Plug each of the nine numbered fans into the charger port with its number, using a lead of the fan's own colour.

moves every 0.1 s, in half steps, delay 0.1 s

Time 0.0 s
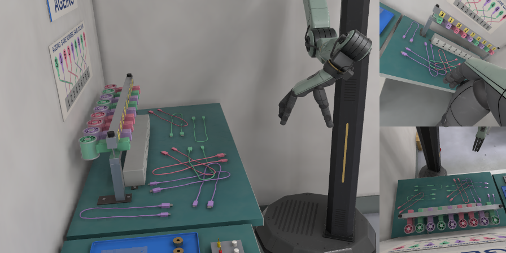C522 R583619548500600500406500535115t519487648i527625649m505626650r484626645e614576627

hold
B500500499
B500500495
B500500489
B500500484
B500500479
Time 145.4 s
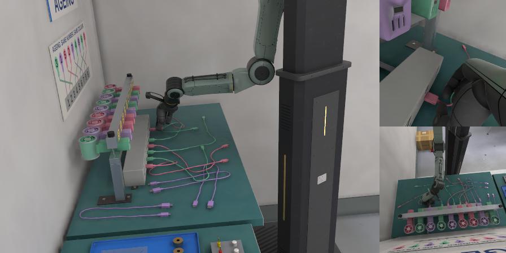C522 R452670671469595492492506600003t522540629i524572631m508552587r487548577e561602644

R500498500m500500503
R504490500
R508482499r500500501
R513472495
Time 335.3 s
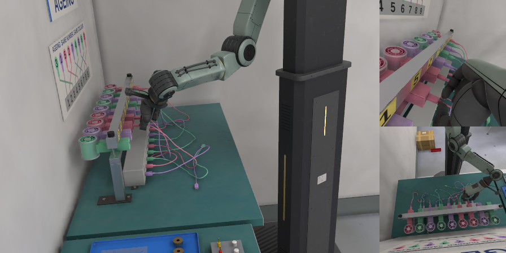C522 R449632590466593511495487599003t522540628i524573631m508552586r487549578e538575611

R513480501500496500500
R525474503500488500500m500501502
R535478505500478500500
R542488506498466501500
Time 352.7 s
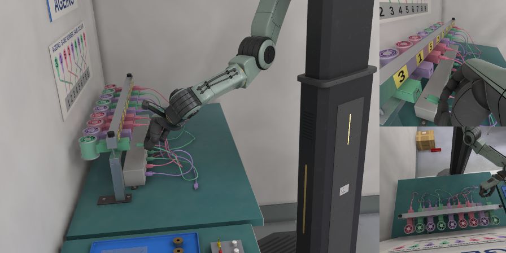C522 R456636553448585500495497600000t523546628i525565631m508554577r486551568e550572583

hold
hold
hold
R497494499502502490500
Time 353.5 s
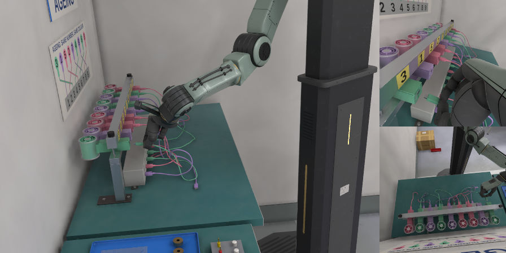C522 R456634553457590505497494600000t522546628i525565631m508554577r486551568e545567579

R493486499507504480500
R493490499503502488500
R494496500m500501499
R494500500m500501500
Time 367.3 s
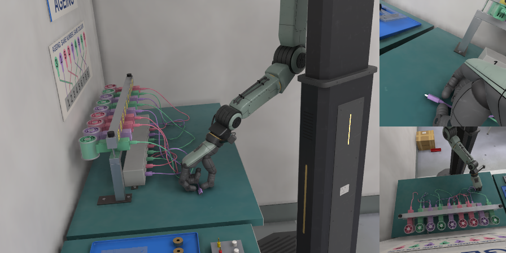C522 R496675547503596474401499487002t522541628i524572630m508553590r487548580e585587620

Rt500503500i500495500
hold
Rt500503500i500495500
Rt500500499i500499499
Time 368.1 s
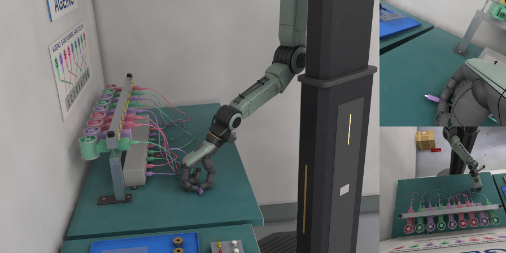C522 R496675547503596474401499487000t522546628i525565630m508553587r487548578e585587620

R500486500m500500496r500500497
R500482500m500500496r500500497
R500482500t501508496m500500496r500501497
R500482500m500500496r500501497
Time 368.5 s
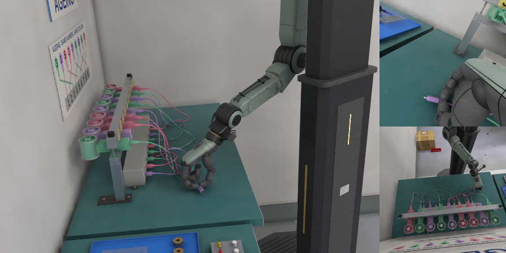C522 R496673547503596474401499487000t522547628i526565630m508552583r487548574e586587621

R500480500
Rm500500497r500501497
hold
R500500500m500501498r500501498
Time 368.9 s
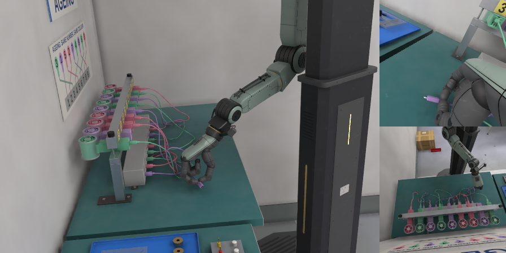C522 R496669547503596474401499487000t522547628i526565630m508552578r487550570e587588622

Rr500501498
hold
hold
R514498507499488498500
R527498513499474498500
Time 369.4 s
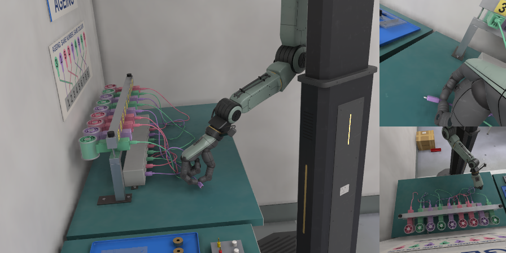C522 R497669547503596474401500485000t522547628i526565630m508553576r487551567e587588622

R532498519500468500500
R533496521500466500500
R531496522500466500500
R528498525500466500500
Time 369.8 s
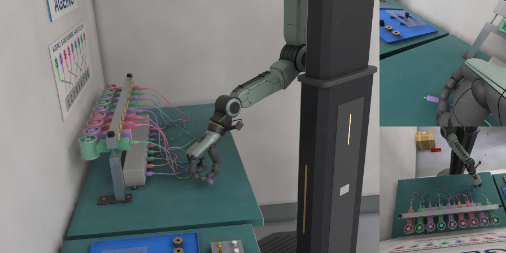C522 R504668551510596476408500462000t522547628i526565630m508553576r487551567e592587625

R527498528500466500500
R525498529499466498500
R523498534499464498500
R522500541500462500500
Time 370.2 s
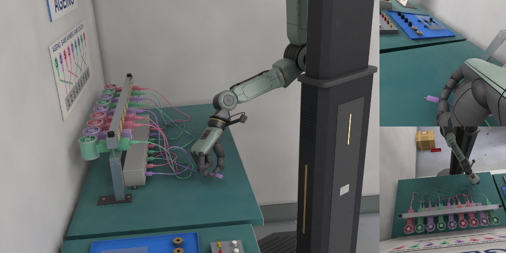C522 R510668557516596479420500440000t522547628i526565630m508553576r487551567e596587627

R519500546500458500500
R515500552500454500500
R510502559502450499500
R503504564501446497500
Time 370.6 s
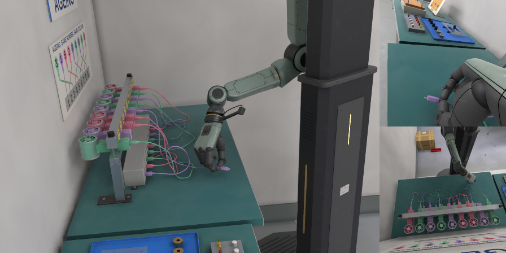C522 R514668568521597484444499417000t522547628i526565630m508553576r487551567e595587625

R499504565501444497500
R494504563504446498500
R491506560504448498500
R488512555503456497500
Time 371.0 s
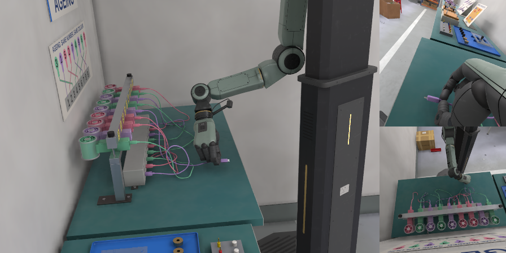C522 R514669582525597494481498402000t522547628i526565630m508553576r487551567e583587622

R486516549503464497500
R487516540504474498500
R489514531504484498500
R494514518504492498500
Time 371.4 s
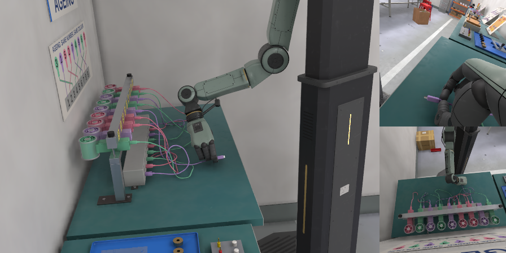C522 R511672592526596500505499400000t522547628i526565630m508553576r487551567e570586623

R499514507
R499512503
R498508501
R500504500
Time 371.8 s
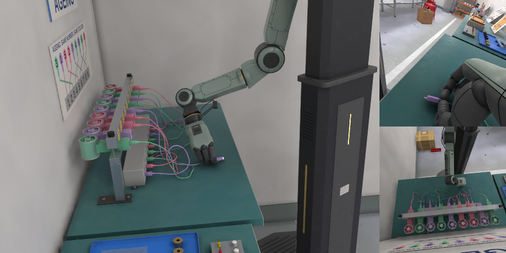C522 R510674594527596502507500400000t522547628i526565630m508553576r487551567e566585623

hold
hold
Rt501507497
Rt501502498i500498498m500500504r500499504
Rt500496500i499505500m500498509r500499506
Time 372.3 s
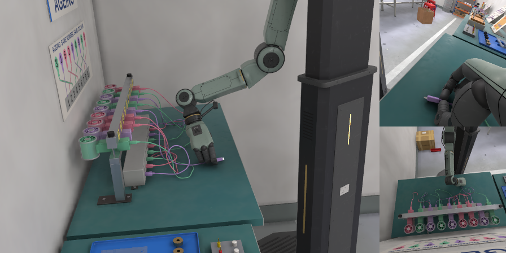C522 R511675594527596502507500400000t522547628i526565630m508553577r487551567e566585623

Rt501493500i499508500m500499510r500496509
Rt500493501i498508501m500499509r500498508
Rt500496501i498504501m500501505r500499507
Ri499501500
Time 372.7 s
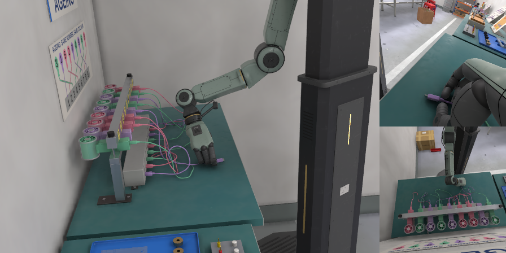C522 R510675594527596502507500400003t522540629i524573631m508552588r487548577e566585623

hold
hold
hold
R501500493500494500500
R501500487500488500500
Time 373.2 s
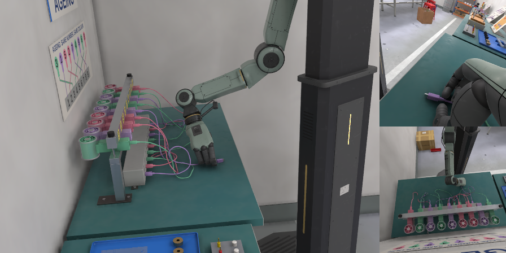C522 R511675594527596502507500400004t522540629i524573630m508552589r487548580e566585623

R501500487500486500500
R502500488500488500500
R502500488500488500500
R502498488498490501500
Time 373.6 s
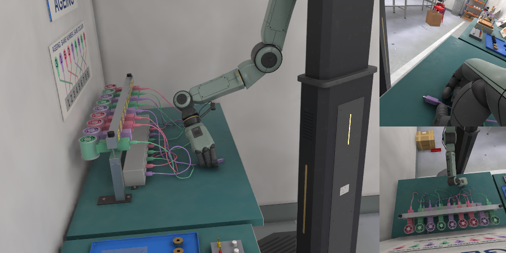C522 R511675591526596505517500401004t522540629i524573630m508552589r487548580e564585622

hold
R502500499500498500500
hold
R500500500
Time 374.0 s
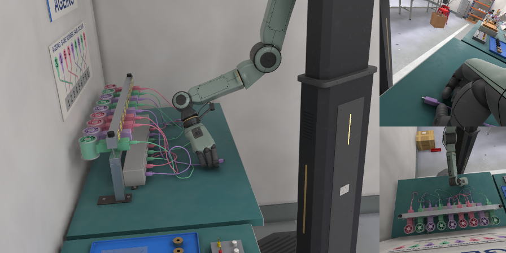C522 R511675590526596506521500402004t522540629i524573630m508552589r487548580e562584621

R500500500502498499500t500503500i500498500
R501500502514486503500t500506499i500495500
R502500504525474507500
R502500504518480506500t500504500i500495500
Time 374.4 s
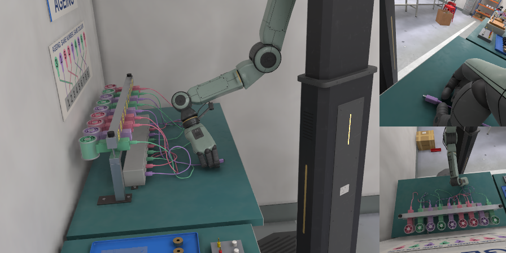C522 R511675591524596514528507404000t522543629i524570631m508552589r487548580e562584620

Rt500503500i500495500
Ri500495500
R498500501500500500500t500503500i501495500
R500500500t500500499i500498499
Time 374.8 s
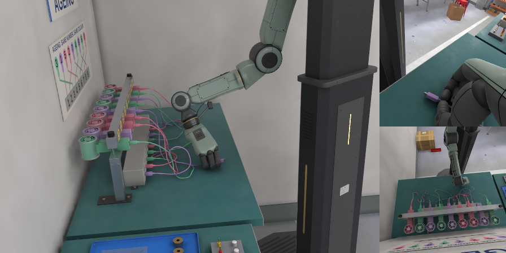C522 R511675591521596521534513407000t522546629i525566631m508552589r487548580e562584619

Rt501504498i501496498m500500498r500500498
R500494500i501496497m500500496r500500497
R500486500t501505498r500500496
R500484500500502500500i501496498m500500496r500500496
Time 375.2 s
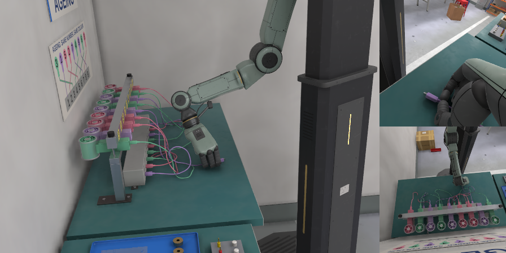C522 R511674591521596521534513407000t522547629i525564631m508553587r487548578e562584619

R500484500503506501500m500500496r500500496
R500480500503506501500m500500496r500500497
R500480500502506499500m500500496r500500497
R498490501502504499500m500500496r500501497
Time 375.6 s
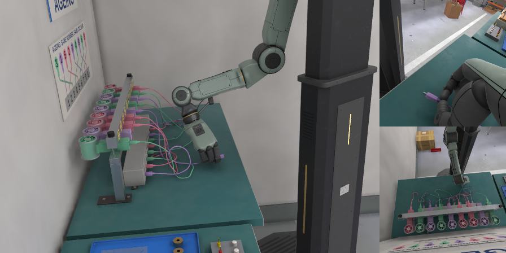C522 R511670591521595521530514406000t522547629i526564631m508553582r487548573e565585619

hold
R500500500
Rm500501499r500501498
R500498500500502500500
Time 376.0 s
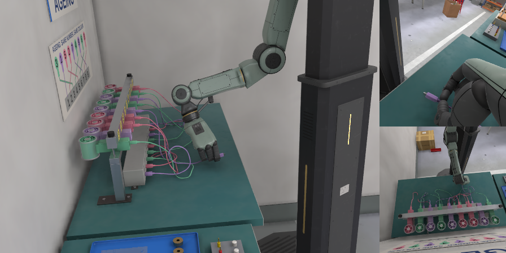C522 R511669591522595522529515405000t522547629i526564631m508553578r487549571e565585619

R498488501503514501500
R496478502507528501500
R494470502509538501500i500496498r500501500
R492464501511546500500t500505497i500495497m500500499r500501499
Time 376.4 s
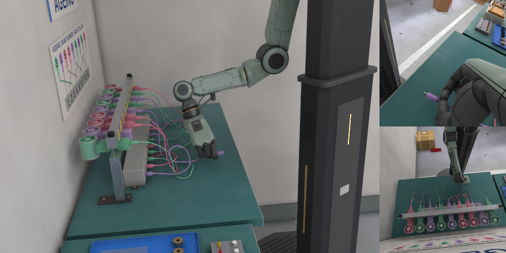C522 R510666592524595522515518403000t522547629i526564631m508554578r487550569e568586620

R492458501513554499500t501506497
R490456502513560499500t501507497i501494497m500500498r500501499
R489458500512564497500t501508496i501493496
R489462500509564496500
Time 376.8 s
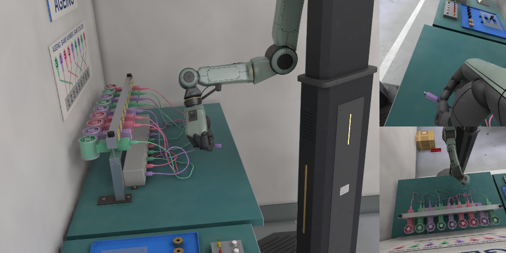C522 R509656592533593518474527407000t522547629i525564631m508554576r487551568e576587621

R489464500508564494500t501508496i501492496r500500499
R487468501508564494500
R488472498507564495500
R488474498507562495500
